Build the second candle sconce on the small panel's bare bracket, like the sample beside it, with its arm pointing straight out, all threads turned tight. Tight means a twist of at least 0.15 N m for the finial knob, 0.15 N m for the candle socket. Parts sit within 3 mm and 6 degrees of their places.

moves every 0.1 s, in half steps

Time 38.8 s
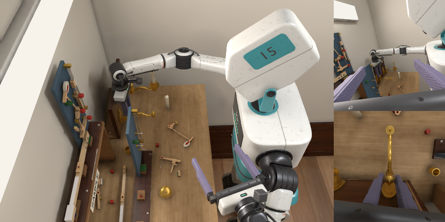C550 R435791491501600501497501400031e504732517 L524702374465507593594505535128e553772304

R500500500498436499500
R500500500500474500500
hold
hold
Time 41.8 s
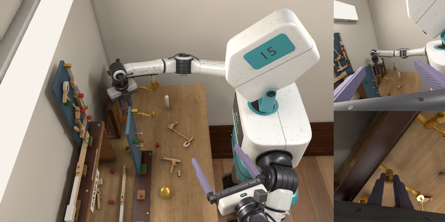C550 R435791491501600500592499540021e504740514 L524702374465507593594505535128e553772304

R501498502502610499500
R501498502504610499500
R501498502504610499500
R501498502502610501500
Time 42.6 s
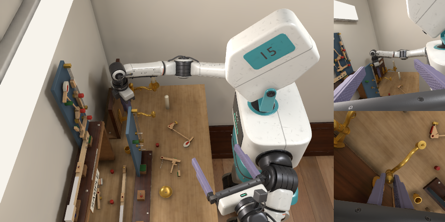C550 R435791491502600500560499420024e504742513 L524702374465507593594505535128e553772304

R500498500500492500500
R499500498500454500500
R499500498498414501500e498500501
R500500500498394501500
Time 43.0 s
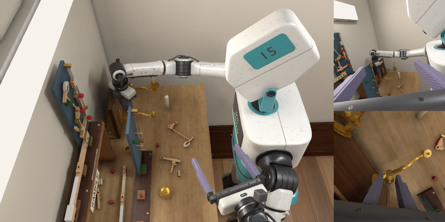C550 R435791492502600501583499444031e504742513 L524702374465507593594505535128e553772304

R500500500498390501500
R498500501498390501500
R500500500499390498500
R500500500499390498500
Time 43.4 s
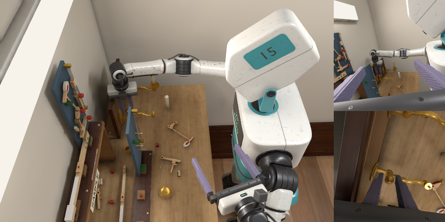C550 R435791492502600501597498523031e504740514 L524702374465507593594505535128e553772303

R499500498498390499500
R500500500498390501500
R500500500498390501500
R500500500498390499500
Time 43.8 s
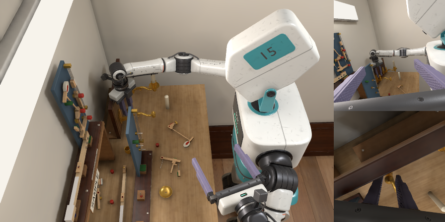C550 R435791492501600501548499587031e504738515 L524702374465507593594505535128e553772303

R500500500498390499500
R500500500498390501500
R500500500498390501500
R500500500498390499500
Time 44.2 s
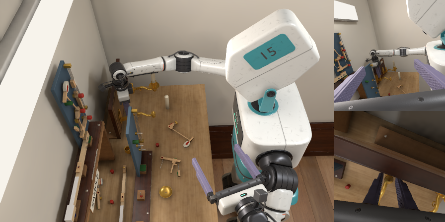C550 R435791492501600501468500595031e504736516 L524702374465507593594505535128e553772303

R500500500498390499500
R500500500498390501500
R500498500498390501500
R500500500499390498500
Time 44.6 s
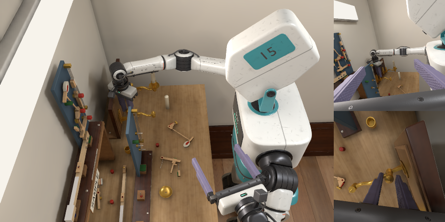C550 R435791492501600500409501541031e504735516 L524702374465507593594505535128e553772303

R500500500499390498500
R499500498498390499500
R500500500498390499500
R500500500498390501500e501502502
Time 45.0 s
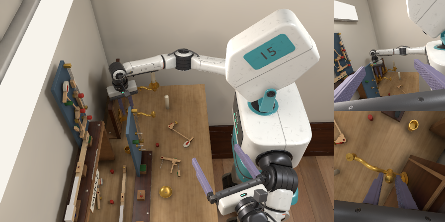C550 R435791492502600501408502460031e504733516 L524702374465507593594505535128e553772303

R500500500498390501500
R500500500498390499500
R500500500499390498500
R500500500500390500500
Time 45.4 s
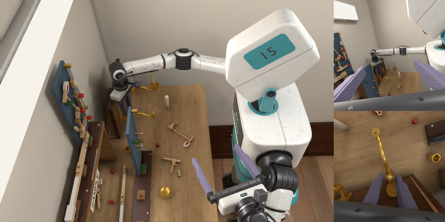C550 R435791492502600501467501405031e504733516 L524702374465507593594505535128e553772304

R500500500498396501468
R501500502498434499500
R500500500500476500500
hold
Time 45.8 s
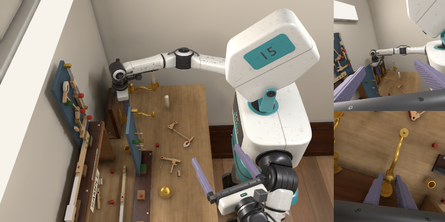C550 R435791491501600500517500402022e504732517 L524702374465507593594505535128e553772304

hold
hold
hold
hold
R501500502500546500500
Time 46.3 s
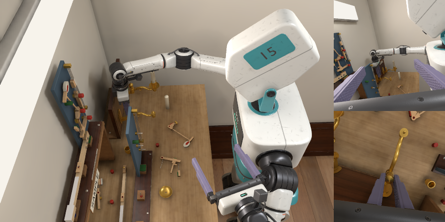C550 R435791491501600500513500401021e504732517 L524702374465507593594505535128e553772304

R501500502502592499500
R501500502502608499500
R501500502502610501500
R501500502504610501500
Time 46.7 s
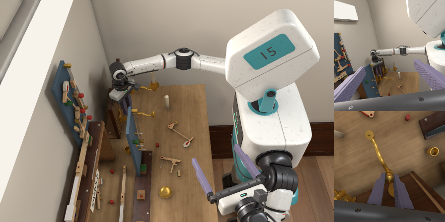C550 R435791491501600500437501422021e504733517 L524702374465507593594505535128e553772304

R501500502504610499500
R501500502502610499500
R501500502502610499500e498512494
R501500502502610499500
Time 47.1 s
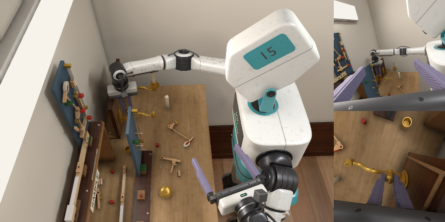C550 R435791491501600500400501493021e504735516 L524702374465507593594505535128e553772304

R501500502502610499500
R501500502504610499500
R501498502504610499500
R501498502502610501500
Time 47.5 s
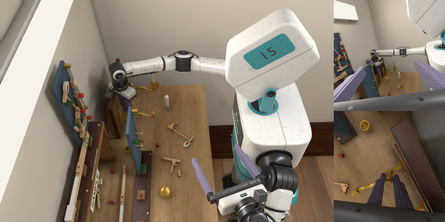C550 R435791491502600500428501569021e504736515 L524702374465507593594505535128e553772304

R501498502502610501500
R501498502502610501500
R501498502504610501500
R501498502504610501500
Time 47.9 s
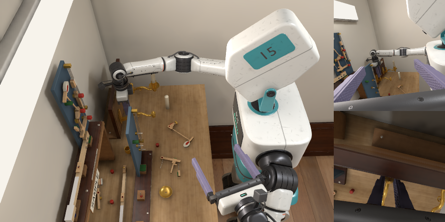C550 R435791491501600500502500600021e504737515 L524702374465507593594505535128e553772304

R501498502504610501500
R501498502502610499500
R501498502502610499500
R501498502504610499500
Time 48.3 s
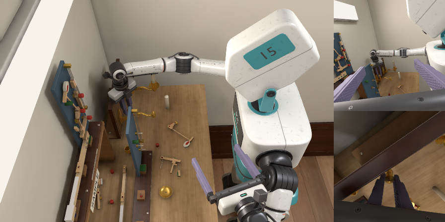C550 R435791491501600499575499566021e504738515 L524702374465507593594505535128e553772304

R501498502504610499500
R501498502504610501500e498512492
R501498502504610501500
R501498502502610499500
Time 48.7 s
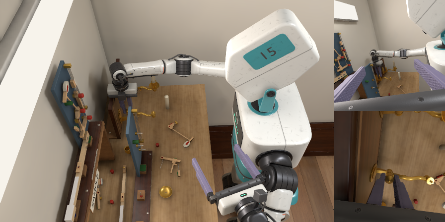C550 R435791491501600500599499490021e504741514 L524702374465507593594505535128e553772304

R501498502502610499500
R501498502502610499500
R501498502502602499510
R501498502502566499500
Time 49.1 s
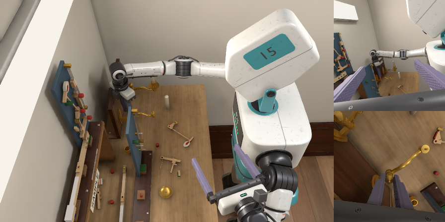C550 R435791491501600500565499424021e504742513 L524702374465507593594505535128e553772304

R501498502502526499500
hold
R500498500500494500500
R499500498500456500500
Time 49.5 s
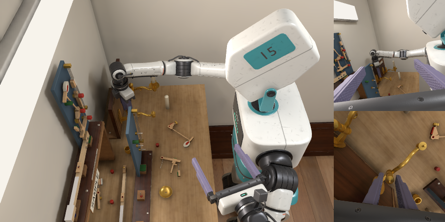C550 R435791492502600500565499424031e504742513 L524702374465507593594505535128e553772304

R499500498500414500500
R500500500498394501500
R500500500498390499500
R500500500498390499500
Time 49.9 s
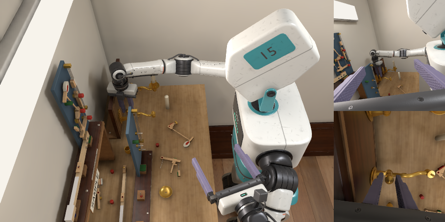C550 R435791492502600501600498492031e504740514 L524702374465507593594505535128e553772304

R499500498498390501500
R500500500498392501500
R500500500498392501500
R500500500498392499500
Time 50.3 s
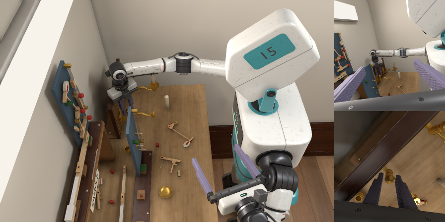C550 R435791492501600500574499568031e504738515 L524702374465507593594505535128e553772304

R500500500499390498500
R500500500498390501500e501502502
R500500500498392501500
R500500500498392501500
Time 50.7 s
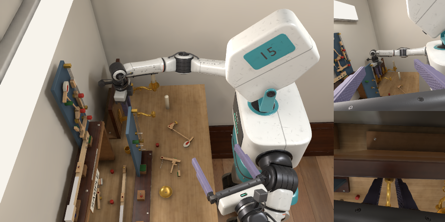C550 R435791491501600501501499600031e504738515 L524702374465507593594505535128e553772303

R498498501498390499500
R500500500498390499500
R500500500498398501468
R500500500500436500500
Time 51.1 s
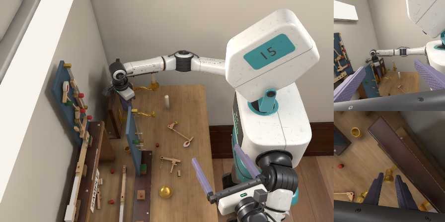C550 R435791492501600500432500573031e504736516 L524702374465507593594505535128e553772303

R500500500500476500500
hold
hold
hold
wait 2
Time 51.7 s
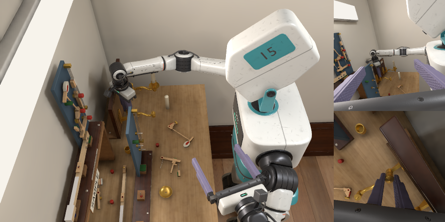C550 R435791491501600501428501570021e504736516 L524702374465507593594505535128e553772303

R498500501500546500500
R498500501502590499500
R498500501502606499500
R498500501502608501500
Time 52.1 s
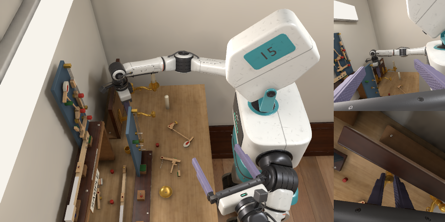C550 R435791491502600500473501596021e504736515 L524702374465507593594505535128e553772303

R498500501502610501500
R499500502504610501500
R499500502504610501500
R499500502504608501500
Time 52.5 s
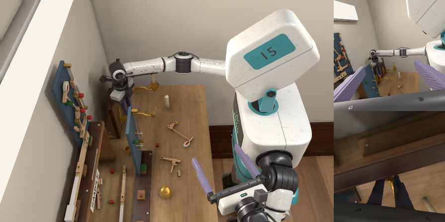C550 R435791491502600500551499586021e504738515 L524702374465507593594505535128e553772303

R499500502504608501500e498512492
R499500502504610501500
R499500502504610501500
R499500502502608499500
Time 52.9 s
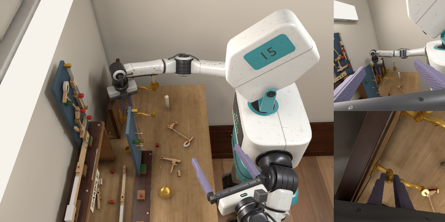C550 R435791491501600500597499522021e504740514 L524702374465507593594505535128e553772303

R499500502502608499500
R500500500502610499500
R499500498502610501500
R500500500502602501500
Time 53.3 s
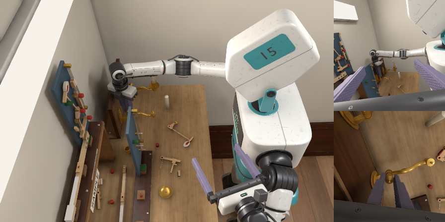C550 R435791491502600501584499445022e503741513 L524702374465507593594505535128e553772303

R498500501501564502500
R500500500500524500500
hold
hold
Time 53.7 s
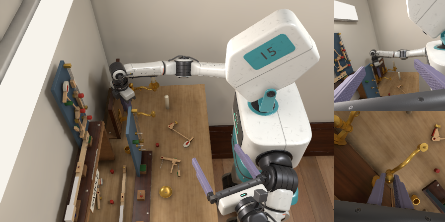C550 R435791491501600500565499424021e504742513 L524702374465507593594505535128e553772303

R500500500500502500516
hold
hold
hold
hold
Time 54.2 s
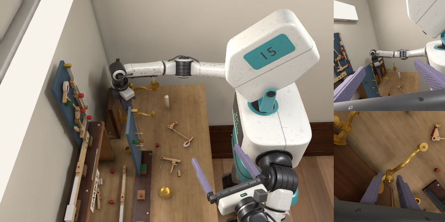C550 R435791491501600500564499424037e504742513 L524702374465507593594505535128e553772303

hold
R500472500
R501446498500494500500
R515440485498468507500
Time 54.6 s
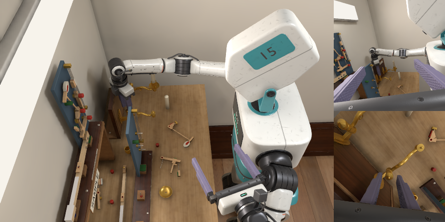C550 R435783491501600500568500427037e503739512 L524702374465507593594505535128e553772303

R532452472498442513506
R548474465498432515500e530504560
R557494459500434515508e536494567
R552506462499446511500e530488554
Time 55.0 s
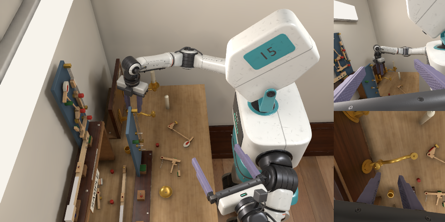C550 R446779483489599498594509467045e509739524 L524702374465507593594505535128e553772303

R543508467500458506506e520488534
R549514461500452506500e521500529
R564520448503438510506
R574524439505430511500
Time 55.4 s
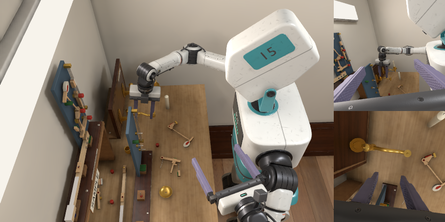C550 R458782473484598494598517507057e514739532 L524702374465507593594505535128e553772304

R576524431506426513506
R572528425506424513500
R564528417508424512506
R553526410510426512500
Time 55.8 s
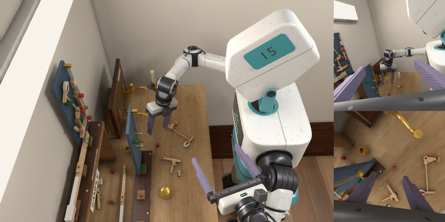C550 R473788456478597489577524560069e515743532 L524702374465507593594505535128e553772303

R543526403512426513505
R534526399512426513500
R525526397512428513500
R519526397512428513500
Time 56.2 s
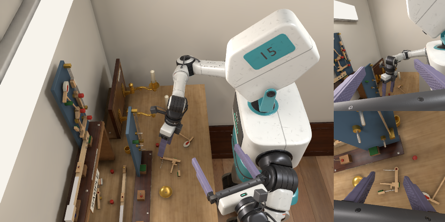C550 R480793434475596486530521593074e507745519 L524702374465507593594505535128e553772303

R516528396512426513500
R512530395512426513500
R508532396513424515500
R504538403513422517500
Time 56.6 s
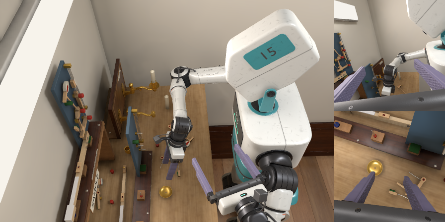C550 R482800412475595482473511596074e501746501 L524702374465507593594505535128e553772303

R501542415513426517500
R498540436510440514500
R495532460507456510500
R495518483504476505500
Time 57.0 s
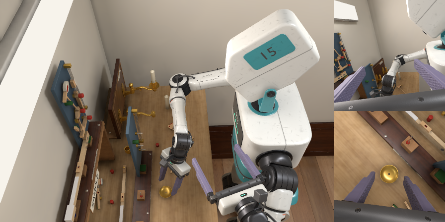C550 R482808399474594479436500577074e499746489 L524702374465507593594505535128e553772303

hold
hold
hold
hold
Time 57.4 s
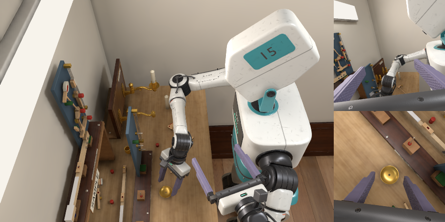C550 R481808399474594478435500576074e499746489 L524702374465507593594505535128e553772303

R495520497
R490538493
R489540491
R490530494
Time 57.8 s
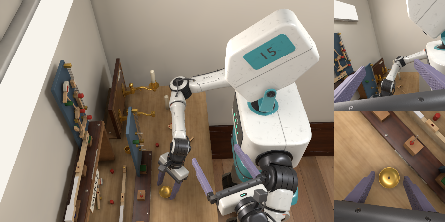C550 R479815398474594479436500577074e500749488 L524702374465507593594505535128e553772303

R495518497e500500500
hold
hold
R500500500500500500460
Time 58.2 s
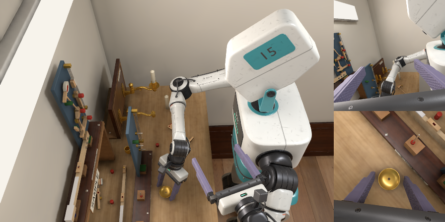C550 R479817398474594478436500576074e500749487 L524702374465507593594505535128e553772303

R500500500500500500460
R500500500500500500460
R500500500500500500460
R500500500500500500490
R500500500500500500490
R500500500500500500490
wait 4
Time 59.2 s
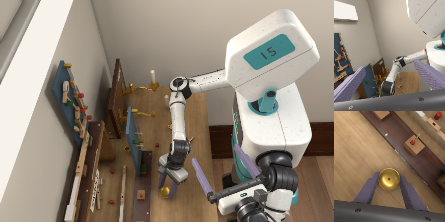C550 R479817398474594478436500576054e500749487 L524702374465507593594505535128e553772303

R501480504500502500500
R501462512500506500500
R499452532500512500500
R497452555500516500500
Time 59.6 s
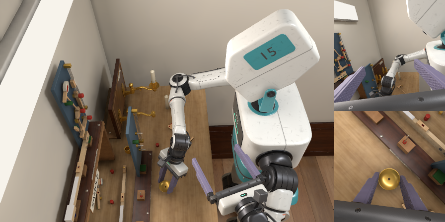C550 R479809402473594480441500580054e499746490 L524702374465507593594505535128e553772303

R495454576500518500500
R490456590500520500500
R491462598502522499500
R489466601502522499500
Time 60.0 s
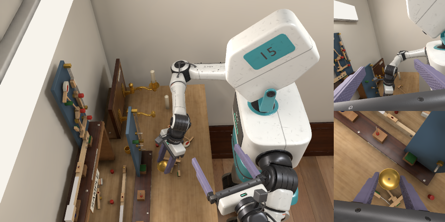C550 R477800422469594484454500589054e501742506 L524702374465507593594505535128e553772303

R489468601502520499500
R487470601502520499500
R485472602500520500500
R485472602500520500500
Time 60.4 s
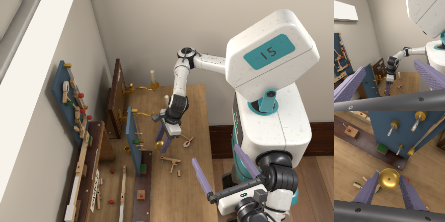C550 R474793445467594488467500595054e508738524 L524702374465507593594505535128e553772303

R485470600502520499500
R483472601502520499500
R481474601502522499500e551478562
R478474600500522500500e550480552
